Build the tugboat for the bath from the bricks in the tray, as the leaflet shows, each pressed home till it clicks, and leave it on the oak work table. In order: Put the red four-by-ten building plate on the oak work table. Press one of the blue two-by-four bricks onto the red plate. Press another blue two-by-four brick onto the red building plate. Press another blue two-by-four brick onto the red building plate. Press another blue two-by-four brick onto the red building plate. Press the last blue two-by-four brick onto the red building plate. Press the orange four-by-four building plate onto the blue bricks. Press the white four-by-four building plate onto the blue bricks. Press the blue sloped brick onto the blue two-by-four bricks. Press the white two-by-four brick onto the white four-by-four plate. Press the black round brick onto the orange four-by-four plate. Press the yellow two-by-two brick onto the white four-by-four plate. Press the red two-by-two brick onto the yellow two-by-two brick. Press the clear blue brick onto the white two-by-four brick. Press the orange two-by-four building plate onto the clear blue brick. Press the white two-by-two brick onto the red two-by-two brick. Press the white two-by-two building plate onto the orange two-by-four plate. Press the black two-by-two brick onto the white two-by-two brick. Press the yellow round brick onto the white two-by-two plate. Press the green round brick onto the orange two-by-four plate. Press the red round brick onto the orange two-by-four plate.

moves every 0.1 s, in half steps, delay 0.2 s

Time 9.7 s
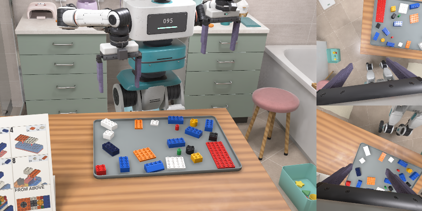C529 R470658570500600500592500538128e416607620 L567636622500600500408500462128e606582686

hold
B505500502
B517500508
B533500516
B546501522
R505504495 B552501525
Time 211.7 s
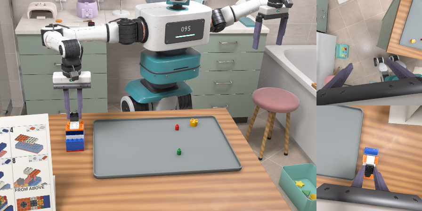C529 R429683557500600500401500484030e397629624 L625636645500600500413500451128e647596712

hold
R500502500500500500510
hold
hold
hold
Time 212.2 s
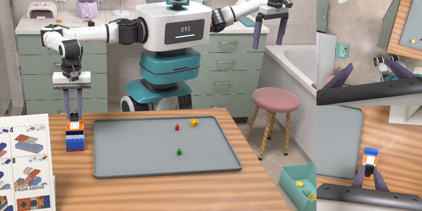C529 R429683557500600500401500484030e397629624 L625636645500600500413500451128e647596711

hold
hold
R500478500
R504460502
R526456507500504500500
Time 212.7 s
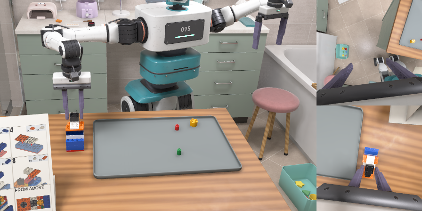C529 R429681557500600500401500484040e397629624 L624636645500600500413500451128e647596711

R551464513500508500503
R573484520500510500500
R587504526502510500500
R594514527502510500500
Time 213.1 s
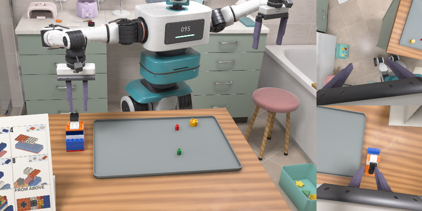C529 R439674560500600500401500489041e399628620 L625636645500600500413500451128e647596711

R596516527500510500500
R596516527500512498500
R594518527500512498500
R593518525500510498500
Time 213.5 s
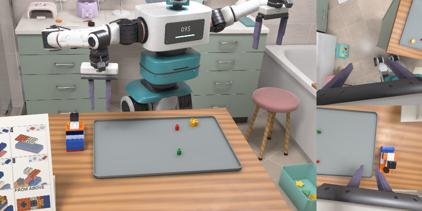C529 R460677566499600500400499497043e403627611 L625636645500600500413500451128e647596711

R593518525502510498500
R594518527502510498500e547490442 Le500500498
R594518527500510500500
R593516525500512498500
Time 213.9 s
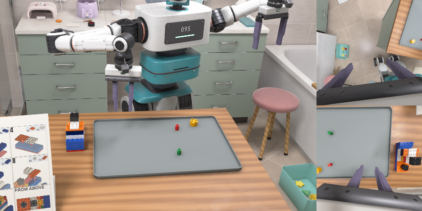C529 R481682572499600501400499505043e412626598 L624636645500600500413500451128e647596711

R594518527500512498500
R594518527500510498500
R593518525500510498500
R593518525500512498500
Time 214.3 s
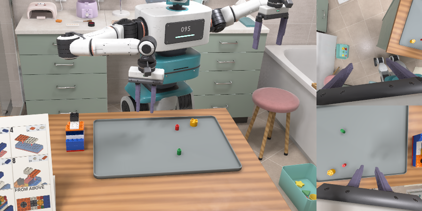C529 R502685578499600500401499513043e428625585 L624636645500600500413500451128e647596711

R594518527500510500500
R594518527500510498500e592500465
R591518525500510498500e593498475
R587518524500510498500 Le498500502
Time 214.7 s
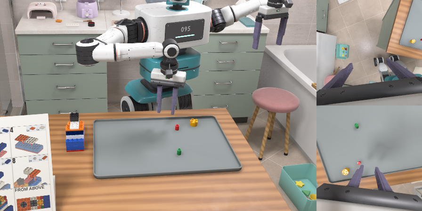C529 R521689584499600500402499520043e449626575 L624636645500600500413500451128e647596712

R583516524500510498500
R569516521500508498500
R551522515500506500500
R530520508
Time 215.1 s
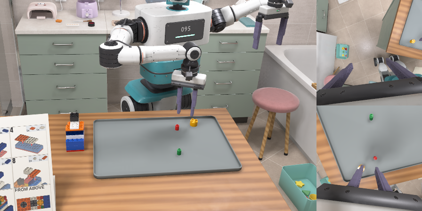C529 R541693590500600500404500529043e469626572 L625636645500600500413500451128e647595712

R514518503500500498500
R504510500
hold
hold
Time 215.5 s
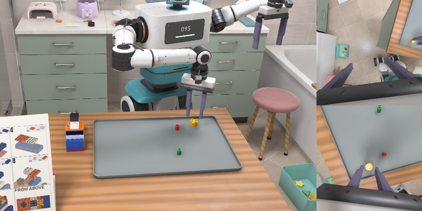C529 R546697591500600500405500530043e473628572 L624636645500600500413500451128e647595712

hold
hold
R500518500
R500534500
R500534500
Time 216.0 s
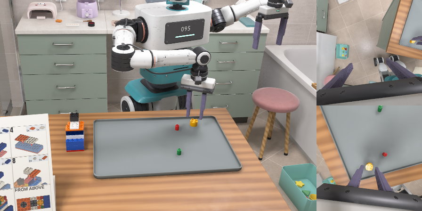C529 R546699591500600500405500530043e473629572 L625636645500600500413500451128e647595712

R500526500
R500514500
hold
R500500500
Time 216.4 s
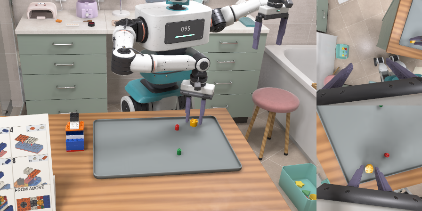C529 R546704591500600500405500530043e473632572 L625636645500600500413500451128e647595712

R500500500500500500460
R500500500500500500460
R500500500500500500460
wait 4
R500500500500500500465
hold
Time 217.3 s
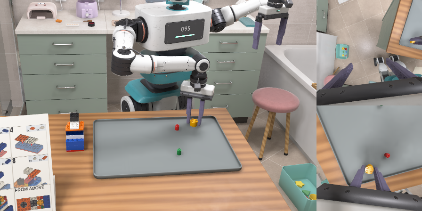C529 R546704591500600500405500530030e473632572 L625636645500600500413500451128e647595712

hold
R500472500
R496446498
R478440491500496500500
R453446484500492500500
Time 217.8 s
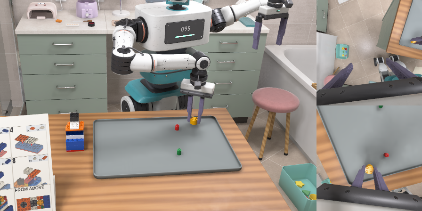C529 R546698590500600500405500530030e472629572 L625636645500600500413500451128e647595712

R431460475500490500500
R414474468500490502500
R406480467500490502500
R406480467500490502500
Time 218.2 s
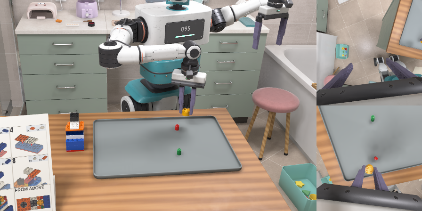C529 R528689584500600500402501522030e457625573 L624636645500600500413500451128e647596712

R408482467500490502500
R408482467500490502500
R408480467500490500500
R408480467500490500500
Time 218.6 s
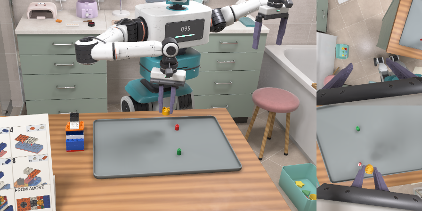C529 R508684577501600500401501514030e435625581 L625636645500600500413500451128e647596712

R408482467500490502500
R408482467500490502500
R408482467500488502500
R406480467500488502500
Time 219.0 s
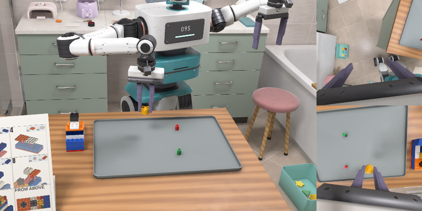C529 R490681570501600500400501508030e418625592 L625636645500600500413500451128e647596712

R408480467500490502500
R408482467500490502500
R408482467498490500500
R406482467498490500500
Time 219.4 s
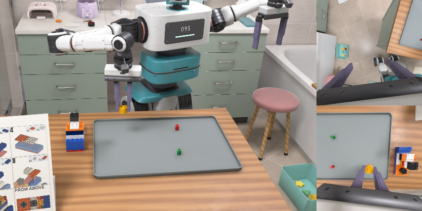C529 R469676563500600500400500499030e408626604 L625636645500600500413500451128e647596712

R406484467500490502500
R408486467500490502500
R412490466500490502500
R416496470498490502500e489506517
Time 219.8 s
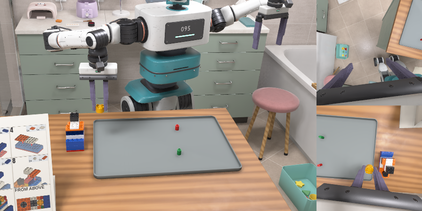C529 R445672555501600500400501491030e403627612 L625636645500600500413500451128e647596712

R429504474498492502500e491506512
R445510481500494502500e494504508
R467514488e494502506
R486516495e494502506
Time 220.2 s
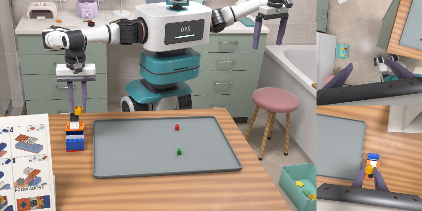C529 R431673550500600501401500485030e401628615 L624636645500600500413500451128e647596712

R496510498498500500500e496500504
R500504500e498500502
Re498500500
hold
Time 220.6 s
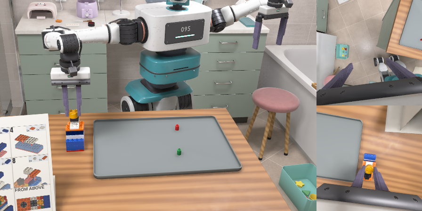C529 R430675549500600500401500485030e401628616 L624636645500600500413500451128e647596712

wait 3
R502504498
R502512498
R500526500
R500536502
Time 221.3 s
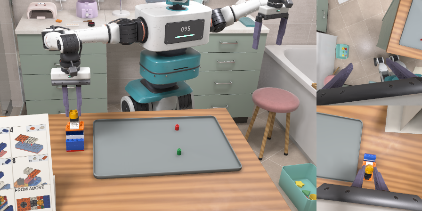C529 R430676549500600500401500485030e401628616 L625636645500600500413500451128e647596712

R500530502
R500516502
R500508502
R500506500
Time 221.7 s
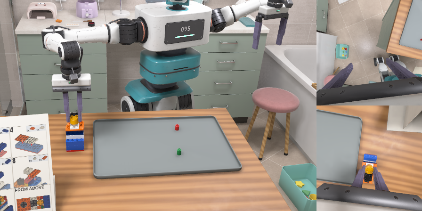C529 R430682549500600500401500485030e400628617 L624636645500600500413500451128e647596712

R500506500
R500508500
R500512500
R498518500
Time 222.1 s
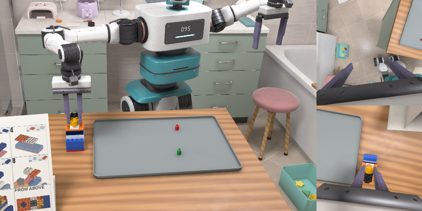C529 R430684549500600500401500485030e400628617 L625636645500600500413500451128e647596712

R498524500
R498524500
R498524500502498500500
R498522500
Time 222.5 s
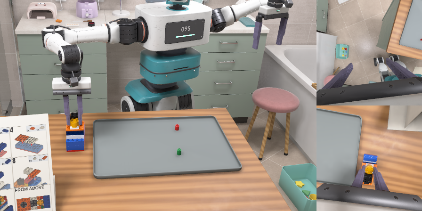C529 R430685549500600499401500485030e400628618 L625636646500600500413500451128e647596712

R498512500
R498504500
R498500500
hold
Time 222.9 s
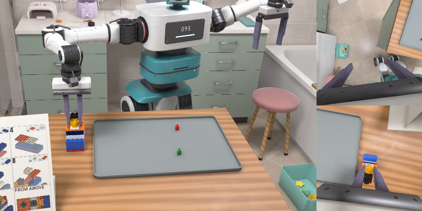C529 R430685549500600499401500485030e400628618 L625636645500600500413500451128e647596712

hold
hold
R500500500500500500510
hold
hold
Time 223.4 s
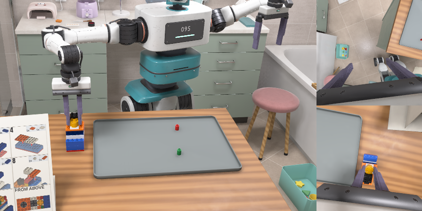C529 R430685549500600500401500484030e400628618 L625636645500600500413500451128e647596712

hold
hold
hold
R500474500
R504448500500502500500
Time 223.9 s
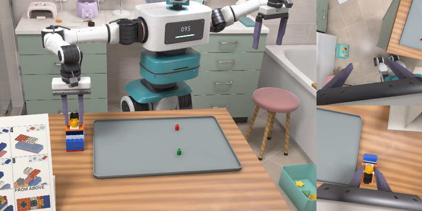C529 R430684549500600500401500484040e400628618 L624636645500600500413500451128e647596712

R526448497500512500500
R552462493500522500488
R576484490502526500500
R591502487502528500500
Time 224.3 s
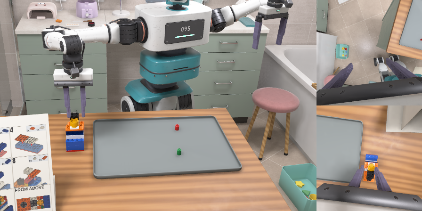C529 R438674548500600499400500496040e402627613 L624636645500600500413500451128e647596712

R596514489500530500500
R596520489500530500500
R595522487500530500500e540492450 Le500500502
R595522487500530500500
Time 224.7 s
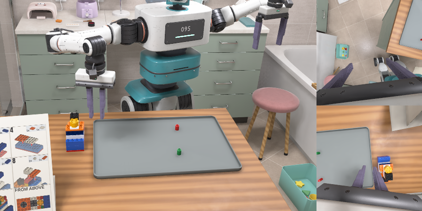C529 R457677546500600500401500515028e410627602 L624636645500600500413500451128e647596712

R593520487500530498500
R593524487500530498500
R593524487498530500500
R593524487498530500500
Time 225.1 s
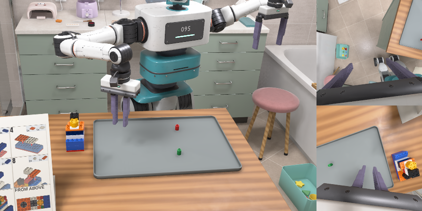C529 R481682543500600500409500541028e421625590 L624636645500600500413500451128e647595712

R594524489500530498500
R594522489500530498500
R593522487500530498500
R593524487500530500500
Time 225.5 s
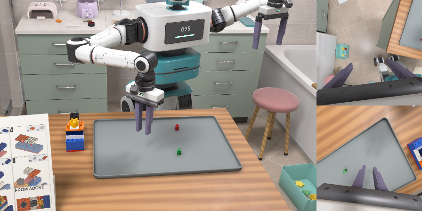C529 R502687540500600500420500561028e436626580 L624636645500600500413500451128e647595712

R589522487498528500500
R584522490498526498500e571502478
R568524493500522498500e557502485
R550524493500516500500
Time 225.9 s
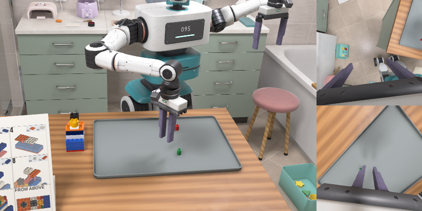C529 R521693538500600501435499576028e453628574 L625636645500600500413500451128e647595712

R530520494
R514516497498502498500
R502510498498500498500
R500504500
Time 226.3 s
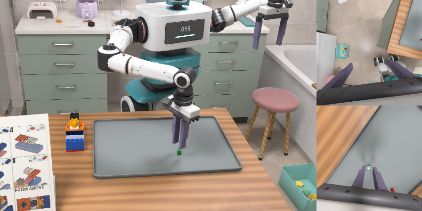C529 R527697537500600500439500580028e461629573 L625636645500600500413500451128e647595712

hold
hold
hold
R500516500
R500532500
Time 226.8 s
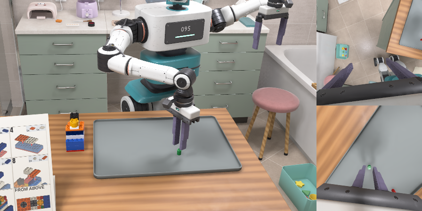C529 R527697537500600500439500579028e461629573 L625636645500600500413500451128e647595712

R500532500
R500522500
R500512502
hold
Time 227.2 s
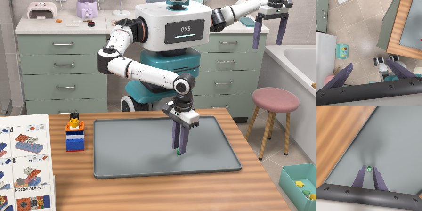C529 R527703537500600500439500579028e461632573 L625636645500600500413500451128e647595712

hold
R500500498500500500472
hold
hold
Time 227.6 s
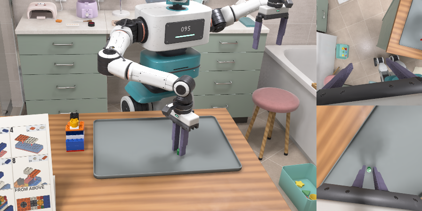C529 R527704537500600500439500579028e461632573 L625636645500600500413500451128e647595712

hold
hold
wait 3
R500472500
R496444500
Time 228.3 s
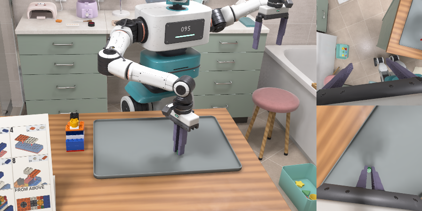C529 R527704537500600500439500579014e461632573 L625636645500600500413500451128e647595712

R474438503500502500500
R448444505500506500500
R424456506502506500500
R408466509502506500500
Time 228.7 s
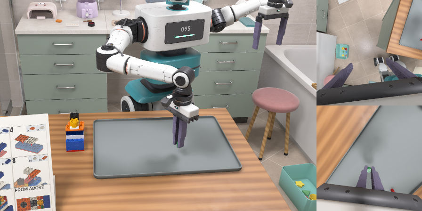C529 R521691537500600499441501581014e455627574 L625636645500600500413500451128e647595712

R402472509502506502500
R400474509500506502500
R400476509500508502500
R400474509502508500500
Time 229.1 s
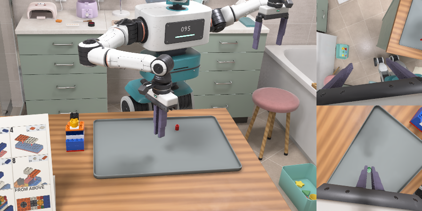C529 R500685539500600499445501583014e437626580 L625636645500600500413500451128e647595712

R400474509502506500500
R400474509500506502500
R400474509500506502500
R400476509502506500500
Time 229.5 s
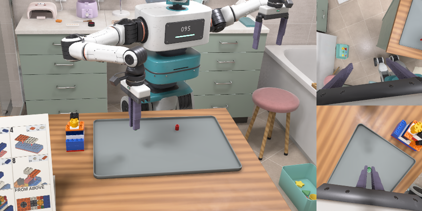C529 R477679541500600500449501586014e421625590 L624636645500600500413500451128e647595712

R400476507502508500500
R400476507500508502500
R398482509500506502500
R398488509500506502500
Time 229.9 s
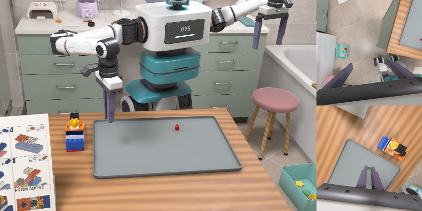C529 R455673543501600500454500589014e410626601 L624636645500600500413500451128e647595712

R400494509500506502500
R406500507500506500500
R420506506500506500500
R438510505500504502500
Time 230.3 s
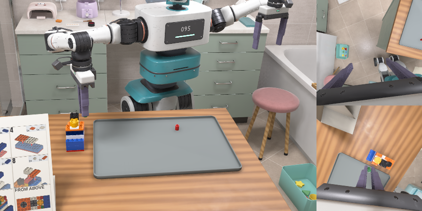C529 R433672545501600500458500591014e404627611 L625636645500600500413500451128e647595712

R464514504
R484516501
R494512500
R498504500
